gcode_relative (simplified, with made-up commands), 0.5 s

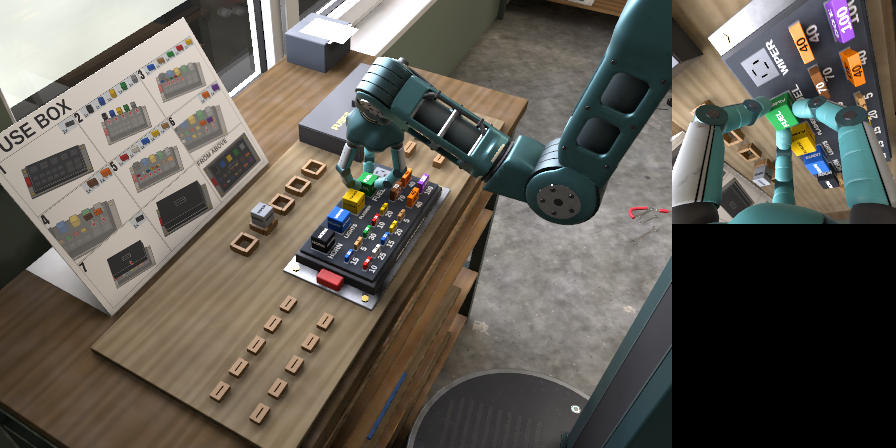R 415 -115 75, 6 -2 -100, -35 94 -4, 29, tips 0 -24 153, 17 10 150, -22 12 152. Base. Camera 192 638 756, 25 -66 -71, -94 -35 -1

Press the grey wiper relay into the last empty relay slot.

G91 G1 X58.9 Y43.5 Z21.0 A0.5 B1.0 C0.0 S41.1
M100 (thumb) 0.0 -6.4 -0.2
M100 (index) 7.8 4.0 2.3
M100 (middle) -4.0 1.6 0.4
